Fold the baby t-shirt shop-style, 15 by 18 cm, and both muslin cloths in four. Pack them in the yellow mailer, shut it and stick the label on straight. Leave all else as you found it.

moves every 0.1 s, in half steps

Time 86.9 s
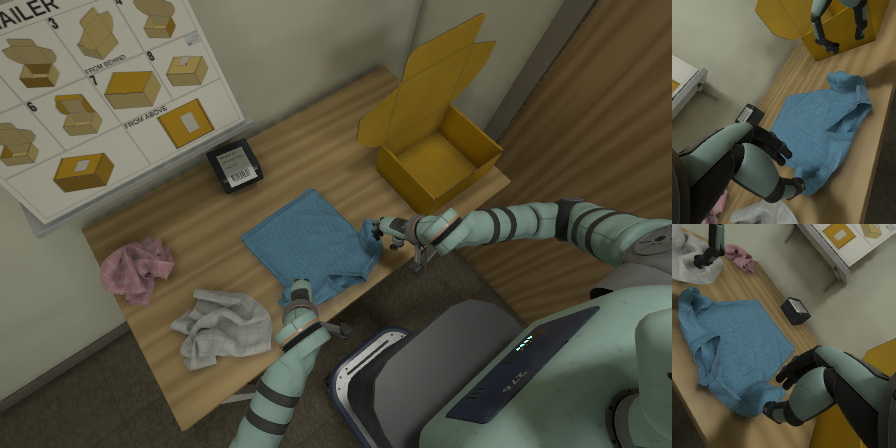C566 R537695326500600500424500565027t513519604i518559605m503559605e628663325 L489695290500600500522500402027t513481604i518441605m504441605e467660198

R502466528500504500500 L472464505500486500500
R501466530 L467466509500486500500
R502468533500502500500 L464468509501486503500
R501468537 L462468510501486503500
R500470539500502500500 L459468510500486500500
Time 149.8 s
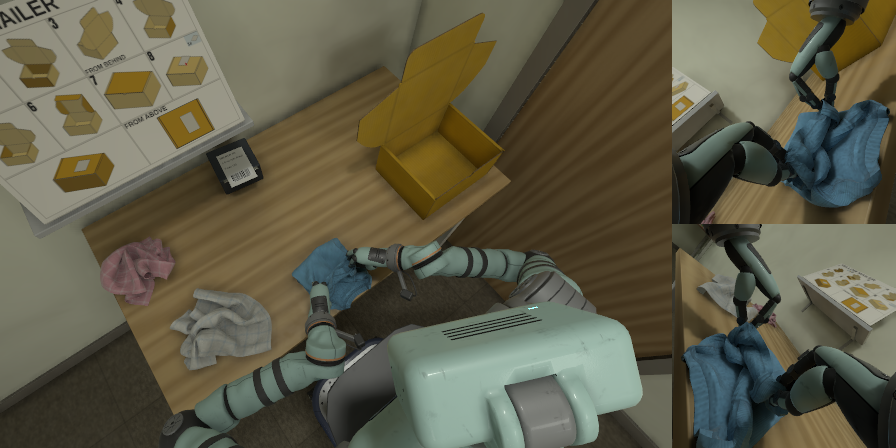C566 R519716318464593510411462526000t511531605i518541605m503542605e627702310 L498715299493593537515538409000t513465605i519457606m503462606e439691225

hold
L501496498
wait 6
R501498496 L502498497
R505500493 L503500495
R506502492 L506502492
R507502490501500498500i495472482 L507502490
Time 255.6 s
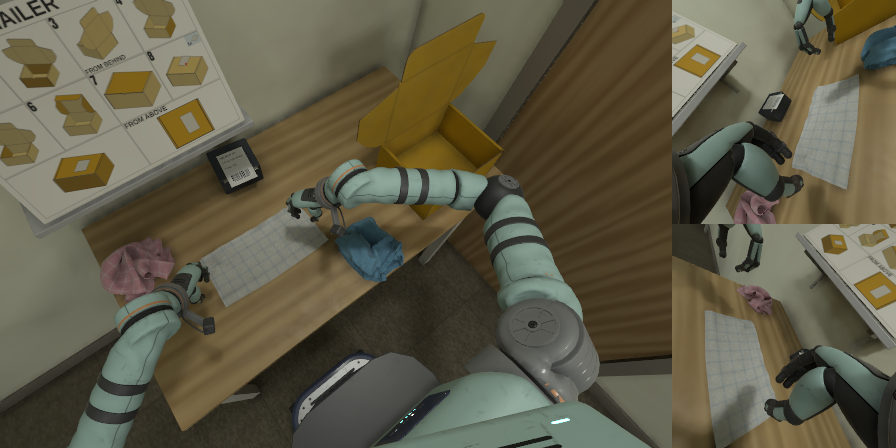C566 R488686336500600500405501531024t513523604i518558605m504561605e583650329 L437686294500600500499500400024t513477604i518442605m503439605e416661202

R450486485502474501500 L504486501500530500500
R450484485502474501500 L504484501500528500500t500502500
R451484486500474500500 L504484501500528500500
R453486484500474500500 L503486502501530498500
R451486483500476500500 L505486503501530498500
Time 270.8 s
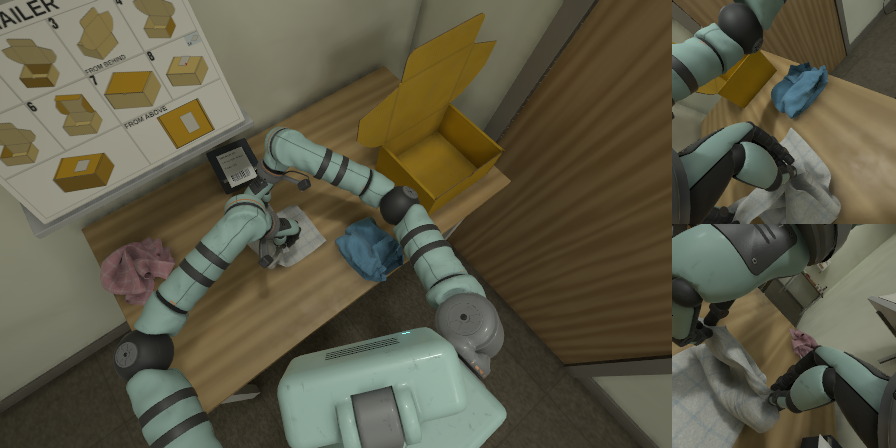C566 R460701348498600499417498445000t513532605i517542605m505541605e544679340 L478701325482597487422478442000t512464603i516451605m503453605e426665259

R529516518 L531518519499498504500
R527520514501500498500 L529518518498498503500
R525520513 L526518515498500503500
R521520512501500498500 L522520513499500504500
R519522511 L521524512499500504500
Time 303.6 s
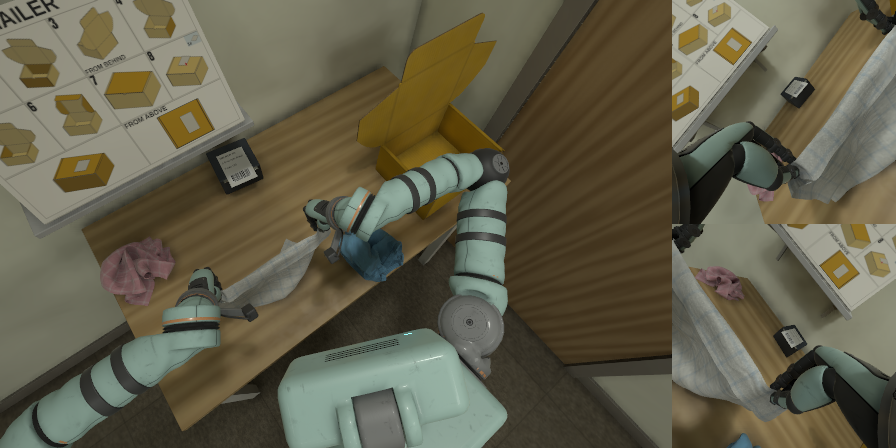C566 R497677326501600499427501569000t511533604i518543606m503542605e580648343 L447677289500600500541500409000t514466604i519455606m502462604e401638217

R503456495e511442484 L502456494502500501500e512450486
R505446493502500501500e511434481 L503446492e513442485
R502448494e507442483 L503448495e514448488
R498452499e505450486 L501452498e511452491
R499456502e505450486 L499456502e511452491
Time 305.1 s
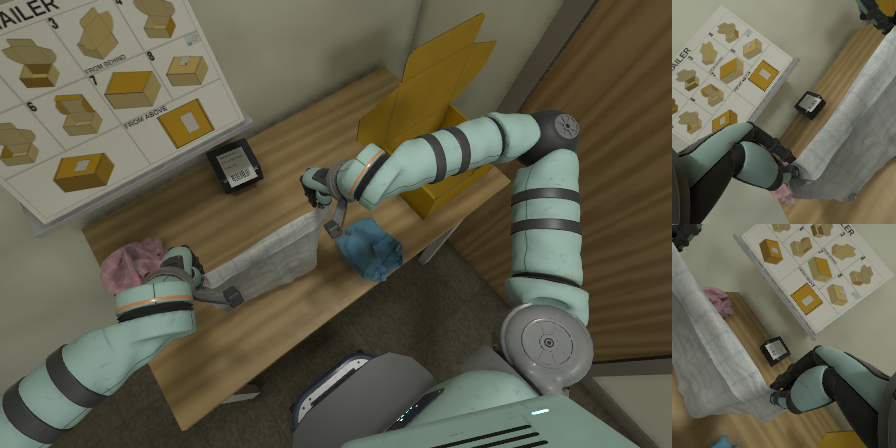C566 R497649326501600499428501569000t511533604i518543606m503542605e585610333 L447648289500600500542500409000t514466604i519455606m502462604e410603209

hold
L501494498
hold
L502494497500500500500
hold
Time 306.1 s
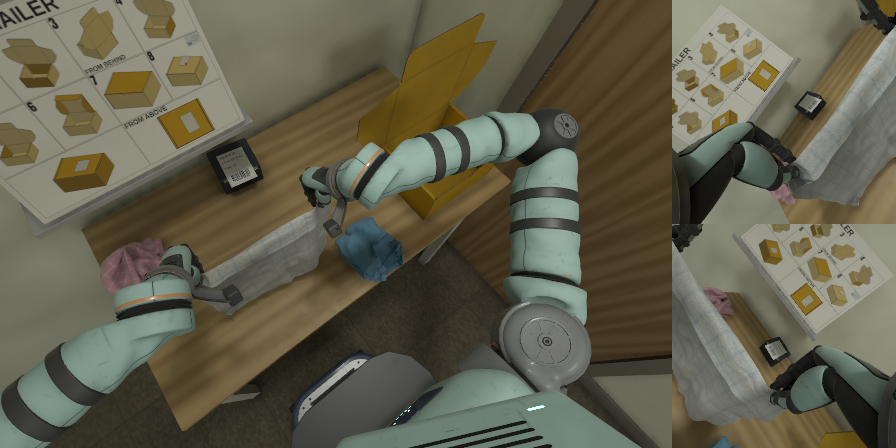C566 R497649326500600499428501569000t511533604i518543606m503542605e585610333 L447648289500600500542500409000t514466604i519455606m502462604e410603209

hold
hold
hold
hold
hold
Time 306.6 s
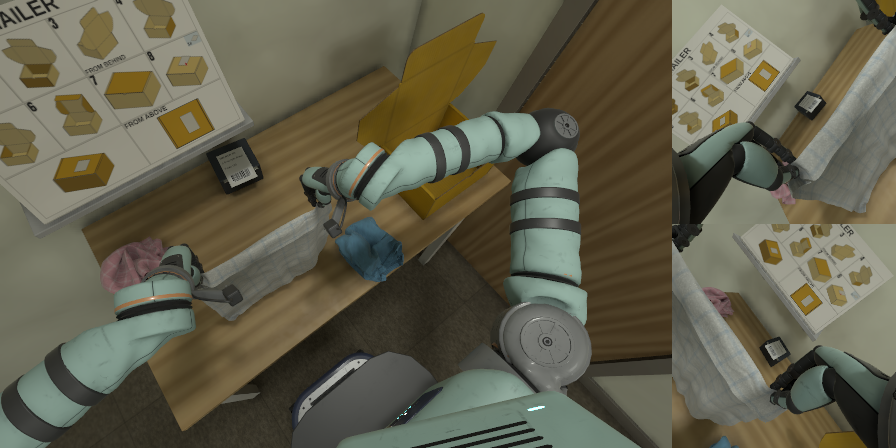C566 R497649326500600500428501569000t511533604i518543606m503542605e585610333 L447648289500600500542500409000t514466604i519455606m502462604e410603209

hold
hold
hold
hold
hold
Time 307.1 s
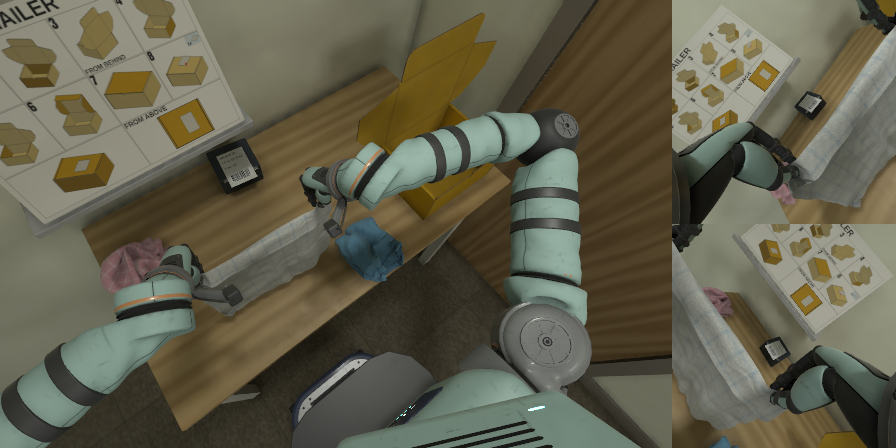C566 R497649326500600500428501569000t511533604i518543606m503542605e585610333 L447648289500600500542500409000t514466604i519455606m502462604e410603209

hold
hold
hold
hold
hold
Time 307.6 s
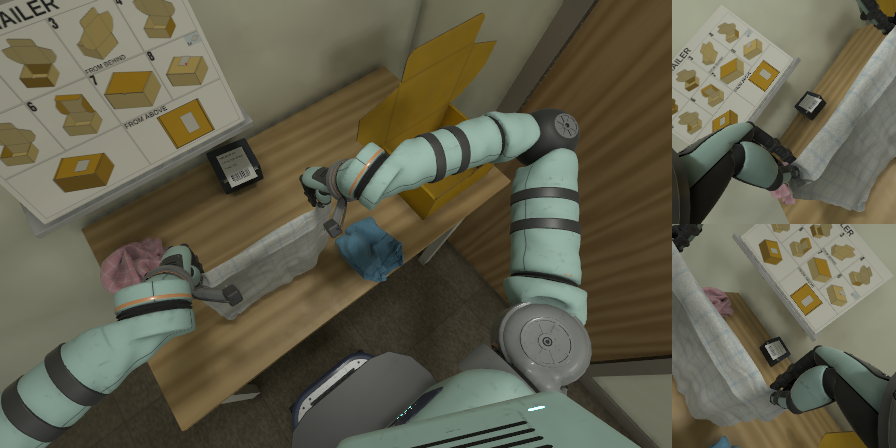C566 R497649326500600500428501569000t511533604i518543606m503542605e585610333 L447648289500600500542500409000t514466604i519455606m502462604e410603209

hold
hold
hold
hold
hold
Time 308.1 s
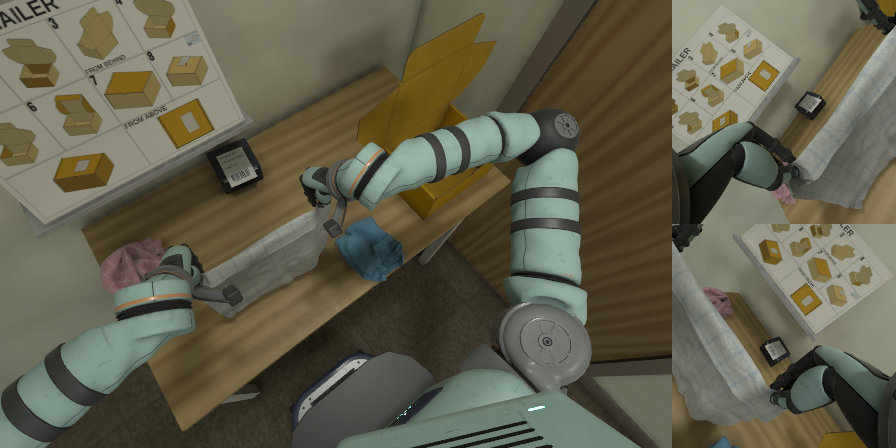C566 R497649326500600500428501569000t511533604i518543606m503542605e585610333 L447648289500600500542500409000t514466604i519455606m502462604e410603209

hold
R507496490 L505498489
R511498481 L510498478
R516498470 L517498468
R522496462 L522498462
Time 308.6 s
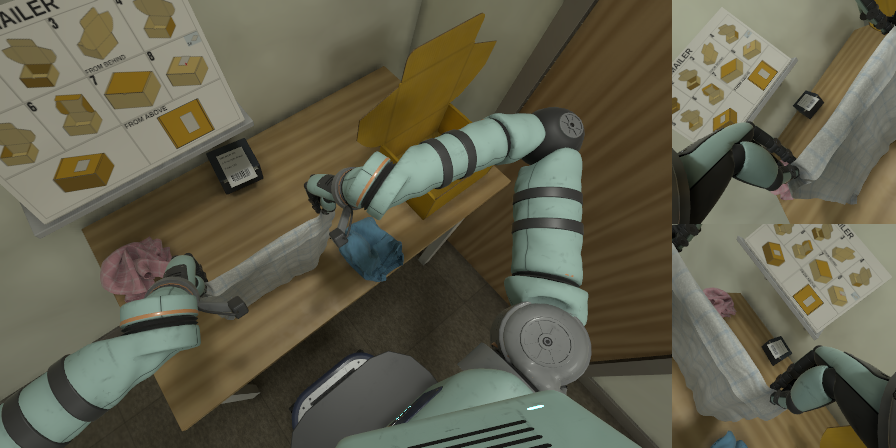C566 R499649323500600500428500569000t511533604i518543606m503542605e586609332 L449648286500600500542500409000t514466604i519455606m502462604e410602207

R526496459 L523498460
R525496461 L525500461
R523498463500500500500 L523502463
R524498466 L522502464
R521500470 L521502470
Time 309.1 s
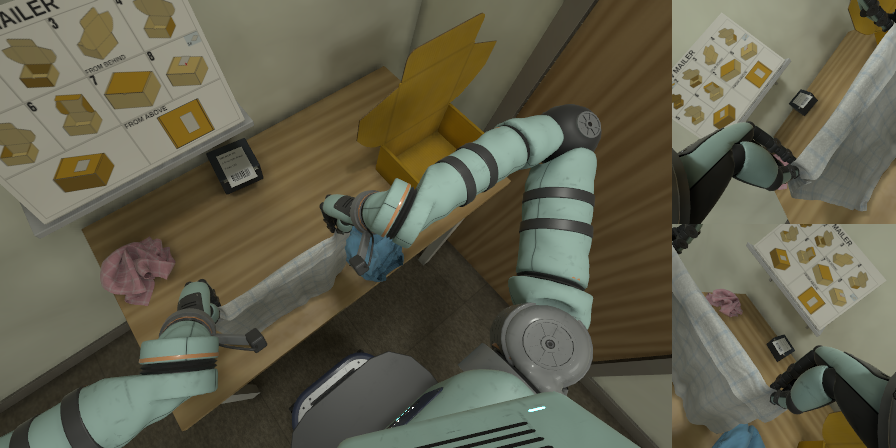C566 R506649313500600500428500569000t511533604i518543606m503542605e590606331 L456649276500600501542501409000t514466604i519455606m502462604e410599204

R515504474501498498500e501508503 L516502477
R509508470502496494500e465586526 L513502482
R509504480499498497500e438682533 L513502482
R509498497498502503500e448678515 L511504484
R508498503499504504500e465610498 L511504484
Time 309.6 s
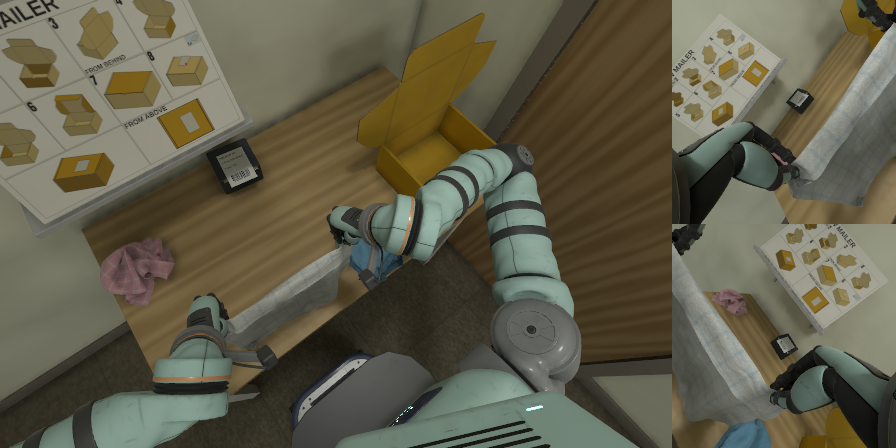C566 R509651308500600500427500568000t511533604i518543606m503542605e581633335 L460651270500600500542500409000t514466604i519455606m502462604e410598203

Re476552496 L510502485
hold
hold
hold
hold
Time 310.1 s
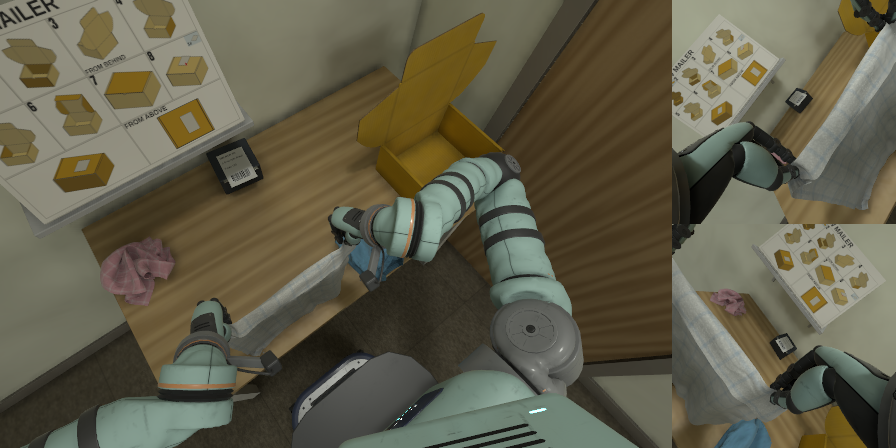C566 R509650308500600500427500569000t511533604i518543606m503542605e578639334 L460651269500600500542500409000t514466604i519455606m502462604e410597204

hold
R503498499
L503498499
hold
hold
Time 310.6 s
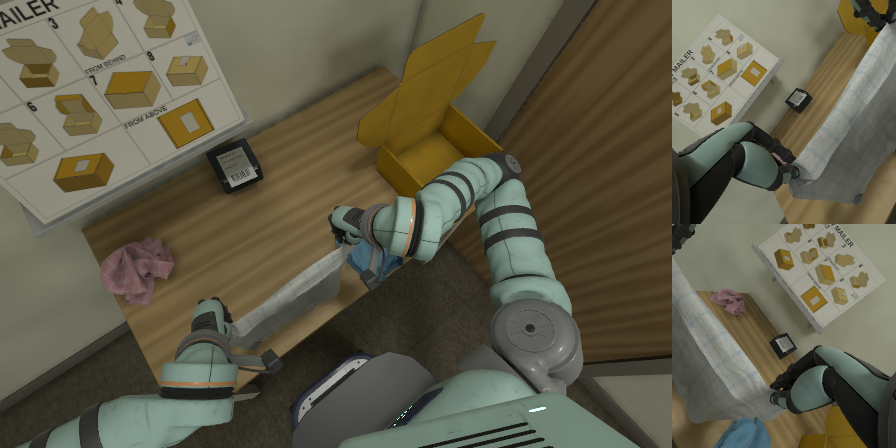C566 R510651308500600500427500569000t511533604i518543606m503542605e579639334 L461652269500600500542500409000t514466604i519455606m502462604e410598204

L501496498
hold
R501498498
R500502500 L497502501
R498508503e499514497 L494508505
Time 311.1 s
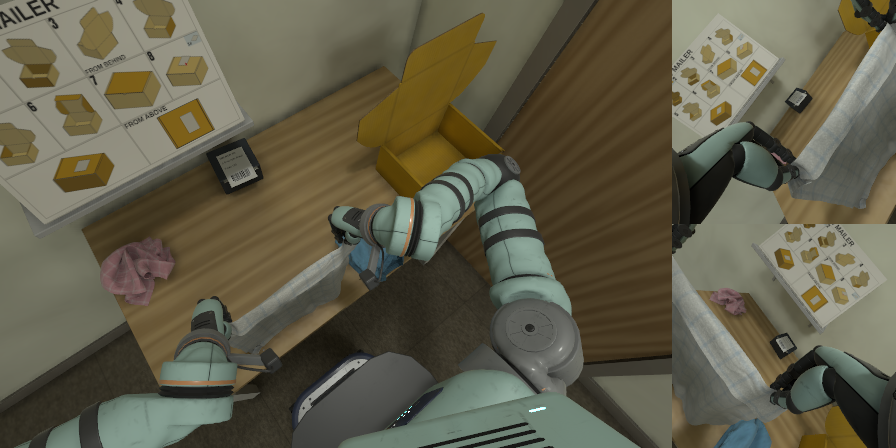C566 R509652309500600500427500569000t511533604i518543606m503542605e579640334 L460652270500600500542500409000t514466604i519455606m502462604e410598204

R494516505e502518497 L490514510
R492522509e503528495 L488520514
R490524510 L487522515
R491524513 L489522516
R491524513 L489522516
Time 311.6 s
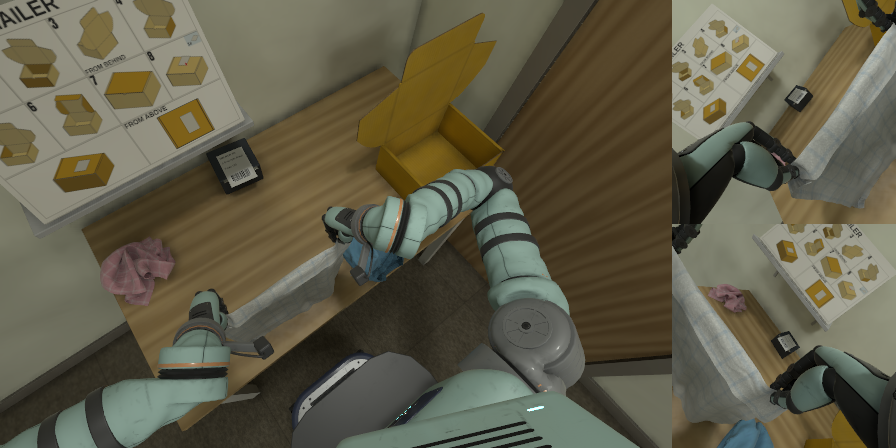C566 R507658312500600500427500569000t511533604i518543606m503542605e579647333 L457658274500600500542500409000t514466604i519455606m502462604e409603206

R491522513 L487522518
R490522515 L486520517
R489522516 L486520517500500500500
R487520515e489550480 L487520518
R486520517 L487520518
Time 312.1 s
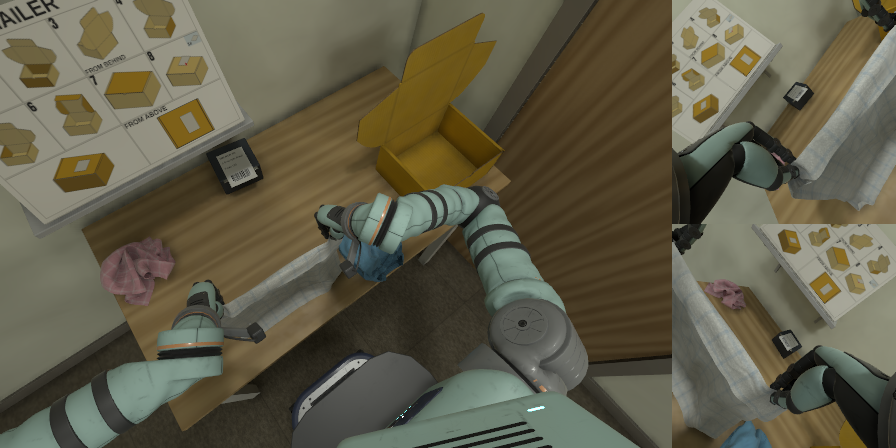C566 R503665317500600500427500569000t511533604i518543606m503542605e577659328 L452665280500600500542499409000t514466604i519455606m502462604e408609208

R487520518 L486520517
R487518518 L486520517
R486518520 L487520518
R486520520 L487520518
R486520520e487538476 L487520518
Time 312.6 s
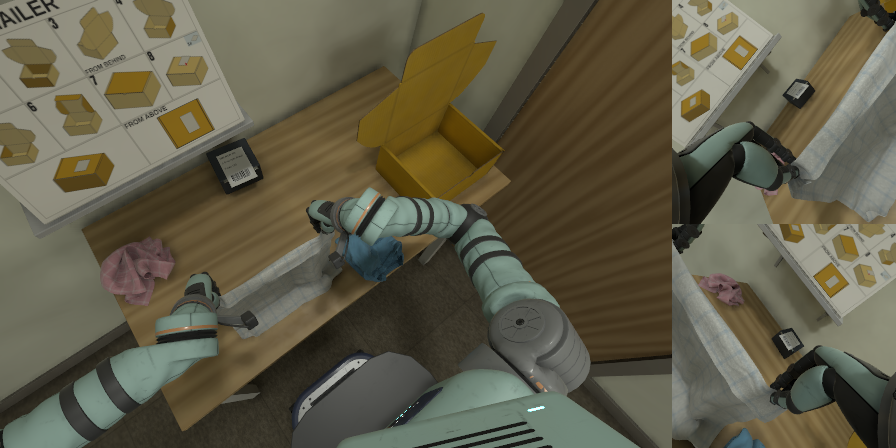C566 R499672323500600500427500569000t511533604i518543606m503542605e575669323 L448671285500600499542499409000t514466604i519455606m502462604e407615210

R486518520e484536477 L487520518
R486518520e489528480 L487520518
R485518519 L487518518
R486518517 L486518520
R487520518 L486520517
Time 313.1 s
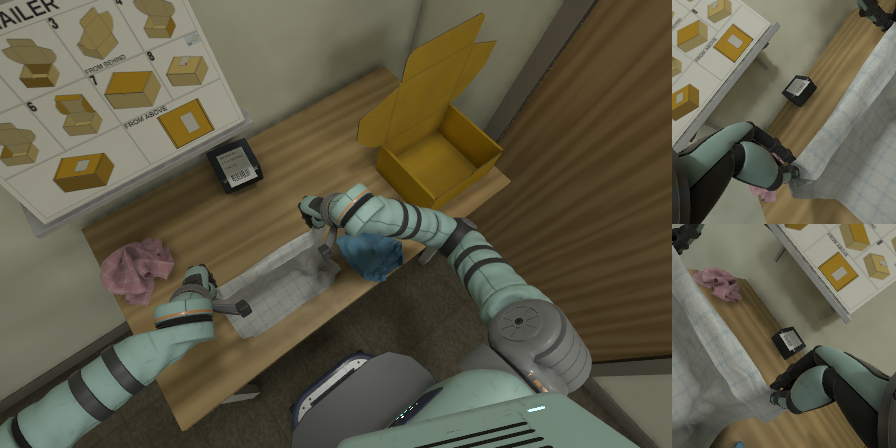C566 R494678328500600500427500569000t511533604i518543606m503542605e572675318 L444678291500600500542499409000t514466604i519455606m502462604e407620212

R486520520 L487520518
R487518518 L487520518
R487518518 L486518520
R487518518 L487518518
R487520518 L487520518
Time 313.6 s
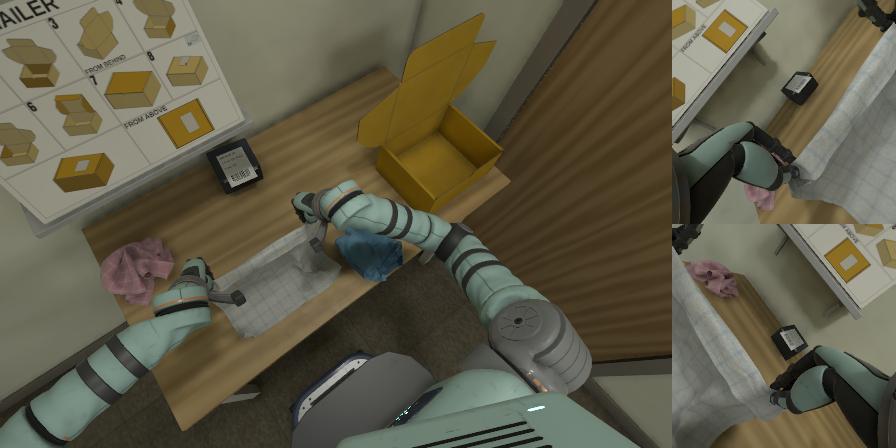C566 R490684334500600500427500569000t511533604i518543606m503542605e571678316 L440684297500600500542499409000t514466604i519455606m502462604e408625214

R487520518 L486520517
R486518520 L487520518
R486518520 L486520520
R487518518 L486518520
R487518518 L487518518
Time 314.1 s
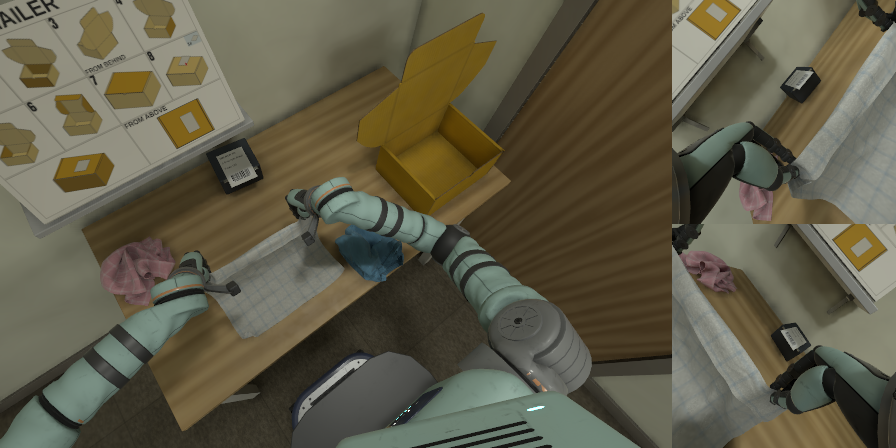C566 R486690339500600500427500569000t511533604i518543606m503542605e569678316 L436690302500600499542499409000t514466604i519455606m502462604e409629217

R487518518 L487518518
R487520518 L486520517
R486520520 L486520517
R486518520 L486518520
R487518518 L486518520
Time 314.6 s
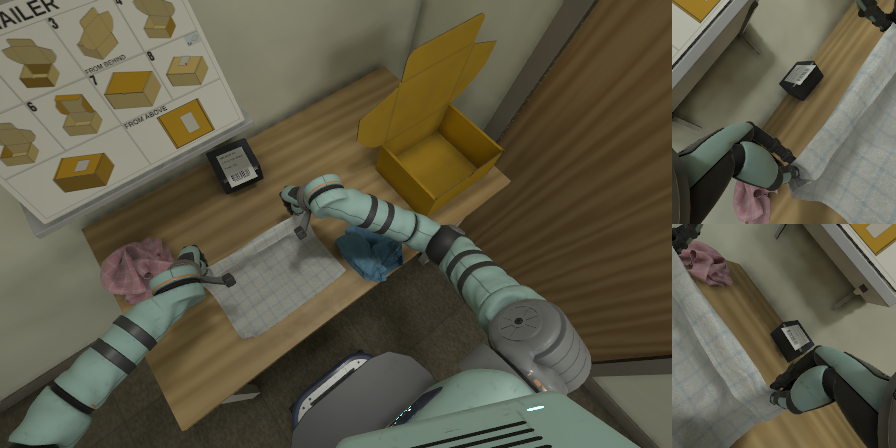C566 R481696345500600500427500569000t511533604i518543606m503542605e567678315 L431697308500600500542499409000t514466604i519455606m502462604e411634220

R487518518 L487518518
R490514515 L490514515
R493508510 L492508509
R497502505 L495504504
L500500500
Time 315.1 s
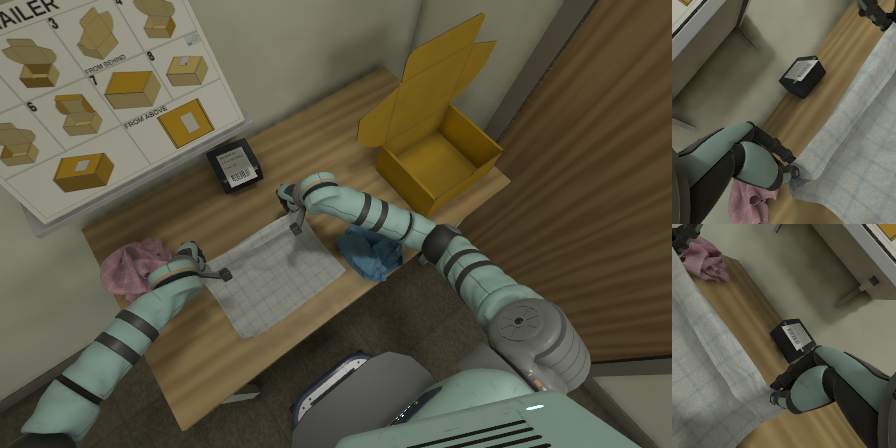C566 R479700349500600500427500569000t511533604i518543606m503542605e565678315 L429700311500600500542500409000t514466604i519455606m502462604e412637222

hold
hold
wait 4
R506498492 L506496492
R511498488 L509494487
R515496481 L515494481
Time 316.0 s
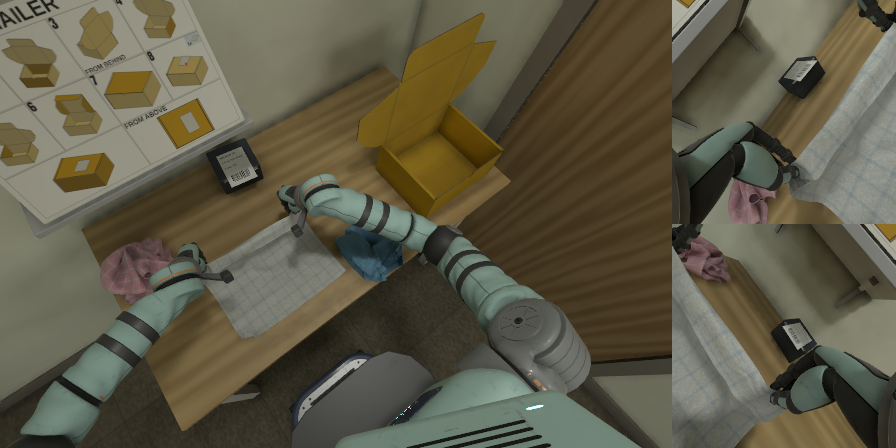C566 R480700348500600500427500569000t511533604i518543606m503542605e566679315 L430700310500600500542500409000t514466604i519455606m502462604e412637222

R517496475 L518496478
R520496475 L517496475
R519496477 L517496475
R517498475 L517498475
R518500474 L518500474
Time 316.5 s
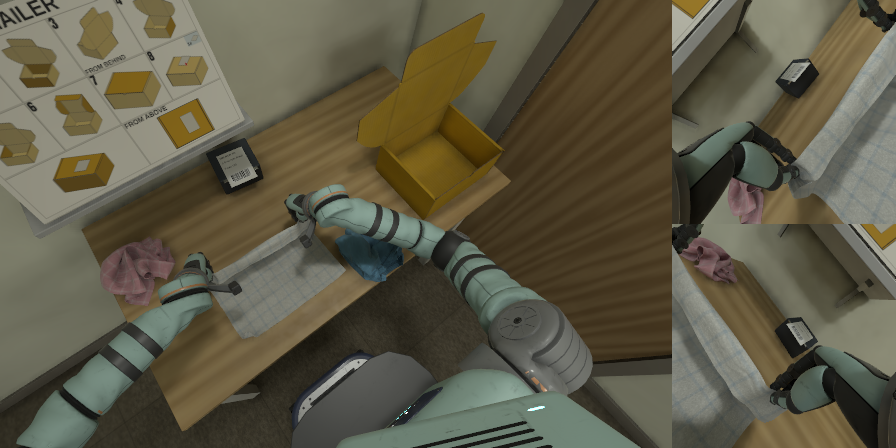C566 R485700341500600501427500569000t511533604i518543606m503542605e571681313 L435700304500600500542500409000t514466604i519455606m502462604e410637218

R518502474 L518502474
R517506475 L517506475
R516508477 L517508475499500502500e498502496
R516510477 L517510475e499502497
R516510477 L516510477
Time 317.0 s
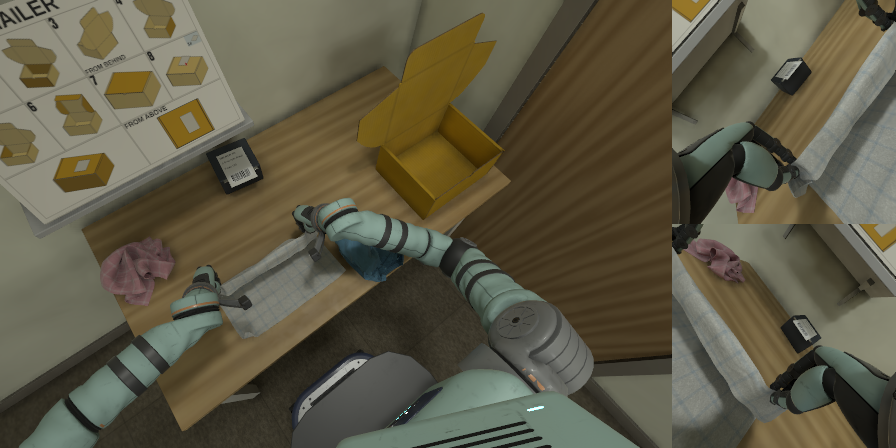C566 R489702335500600500427500569000t511533604i518543606m503542605e576685310 L439702298499600500542500409000t514466604i519455606m502462604e410638216

R516512477 L515512479
R515514479 L515514479
R514514480 L514516480
R510514485 L510512485
R507510490499500502500 L508508489
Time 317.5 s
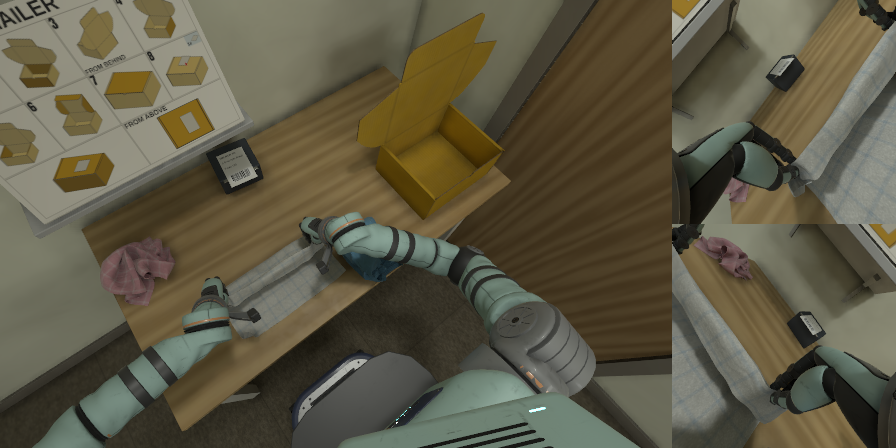C566 R493707330500600500427500569000t511533604i518543606m503542605e580687306 L443707293499600500542500409000t514466604i519455606m502462604e410641214

R506504495 L505504493
hold
R501496498
hold
hold
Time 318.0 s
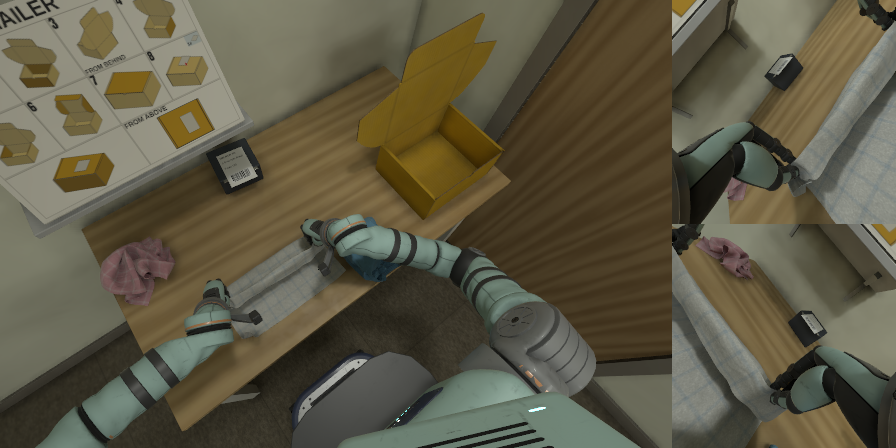C566 R494708330499600500427500569000t511533604i518543606m503542605e581688306 L443708292499600499542500409000t514466604i519455606m502462604e410642214

hold
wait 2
R502498497498500496500 L505498496498500499500
R505500496495500494500 L506500495495498497500
R508502496491500492500 L509502494489498495500
R509502494490500490500 L512504494486498493500
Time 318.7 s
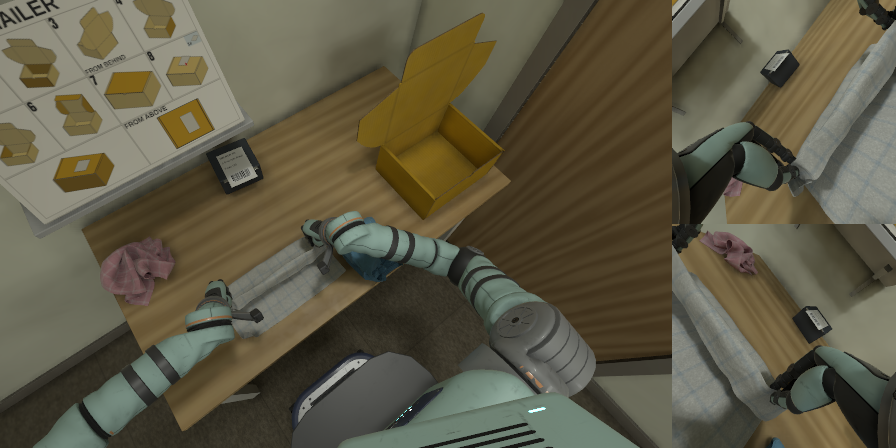C566 R495708329505600495428507569000t511534604i518543606m503542605e580687306 L445708291503600494542493410000t514466604i519455606m502462604e410641215

R510502492489500488500 L512504494486498493500
R510504492489502488500 L511504491485498494500
R510504492489502488500 L511504491485498494500
R510504492488500486500e484502501 L513506492486498493500
R510506492486500488500e484502501 L513506492486498493500
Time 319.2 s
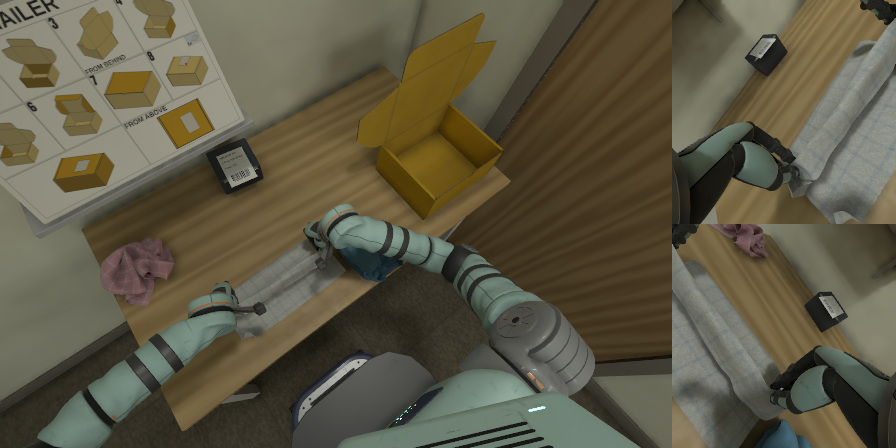C566 R498710327516598485430522568000t511534604i518543606m503542605e577687307 L448710289509598481543479412000t514466604i519455606m502462604e411640219

R510506492488502489500 L510506492486498493500
R510504492489502488500 L511504491486498493500
R511504491489500488500 L514506490485498494500
R514506490489500488500 L514508490485498494500
R514508490488502489500 L514506490486498493500
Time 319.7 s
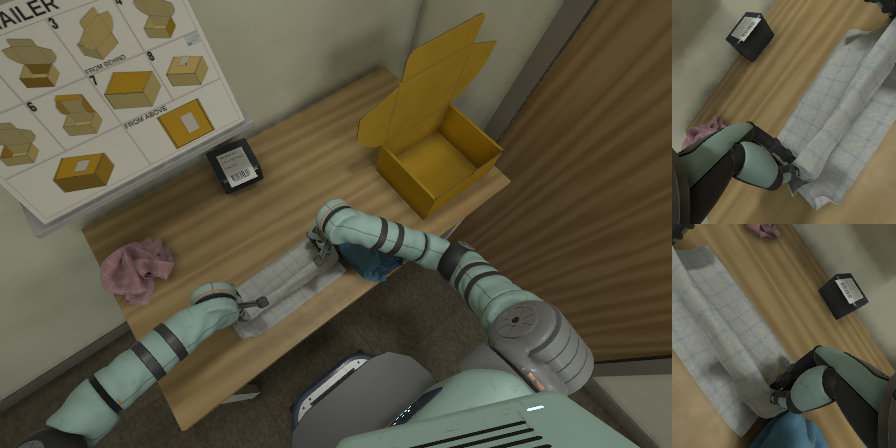C566 R501713325528592474434538565000t511534604i518543606m503542605e574686309 L452713287517593467543463418000t514466604i519455606m502462604e413640223

R511508491488502489500 L514508490484498491500
R510508492488500489500 L511510491486498493500
R508510496490500490500 L508510496487498494500
R506512499491502492500 L504512498489498495500
R502516501 L502514501
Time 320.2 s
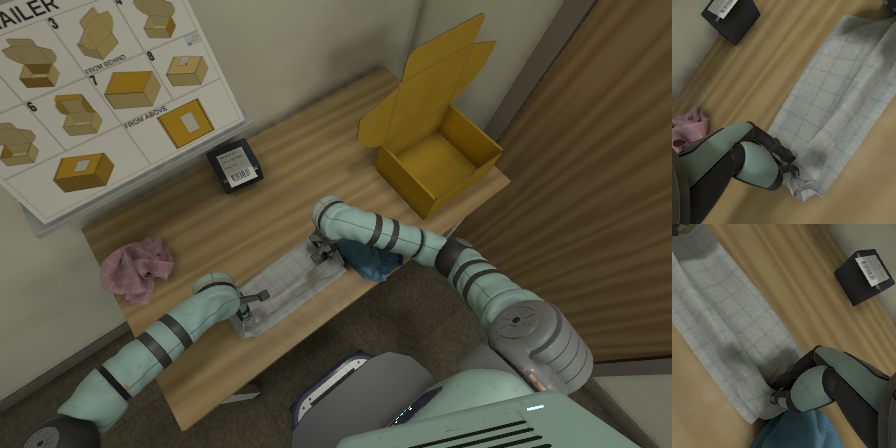C566 R503716324535587465439550561000t511534604i518543606m503542605e573685310 L454717285524587456541450424000t514466604i519455606m502462604e415642226

R499518502 L502518501
R500518500502500501500 L500518500503500502500
R500516500505500503500 L498516499506500502500
R500512500505500503500 L498512499
R500508500503500502500 L500508500503500502500
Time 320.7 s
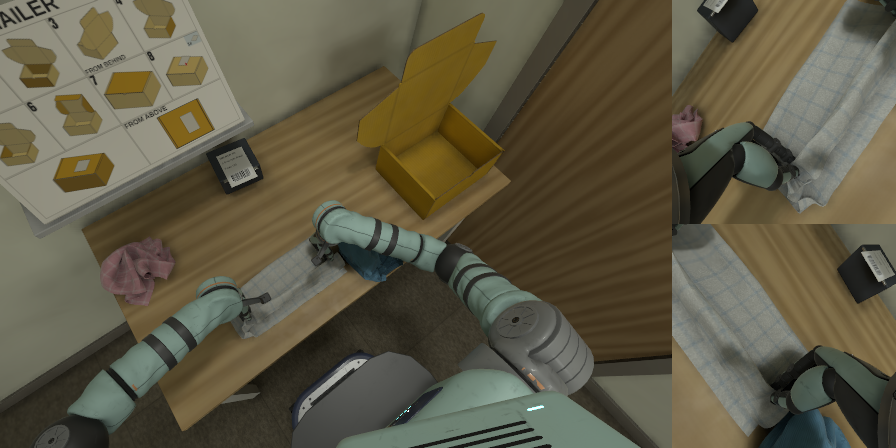C566 R503721324534588466438548562000t511534604i518543606m503542605e573687308 L454721286523588458542452423000t514466604i519455606m502462604e416645226

L500504500
hold
hold
hold
Rt504518492i498488494m501495497 L502496497t501483493i497513494m501503498
R502494497501500503500t502504498i499501499m501506500 L502494497502500501500t499497498i498501498m501492500
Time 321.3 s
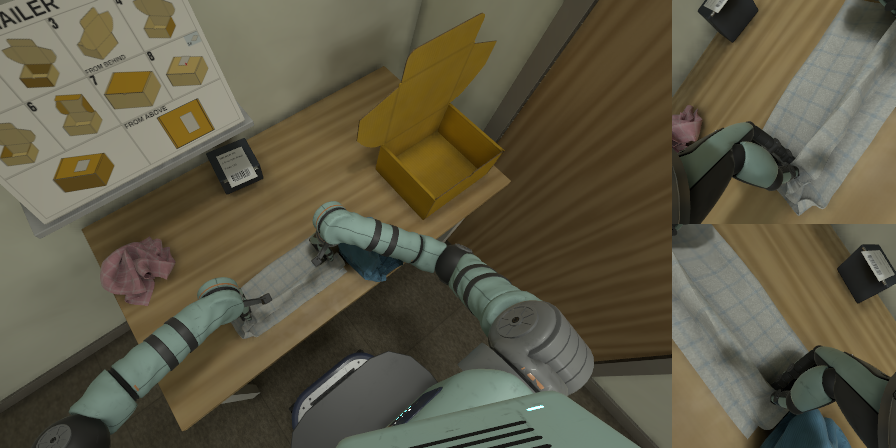C566 R503722324533588467438547563000t511534604i518544606m503543605e574687307 L454722286522589459542454422000t514466604i518455606m502462604e416646226

R503492495502500504500t502487500i500516500m501514500 L502492497t499513500i499485500m500479501
R503492495t502480501i500520500m500517500 L503492495502500501500t499520501i500481500m500479501
R503492495502500501500t501478501i500520499m500517500 L502492494503498502500t499521501i500481499m501484500
R502490494503500502500t500487500i500511499m500511500 L502490494t500512501i500490499m501489500
Rt500495500i500503500m500505500 L503492495503500499500i500497499m501494500
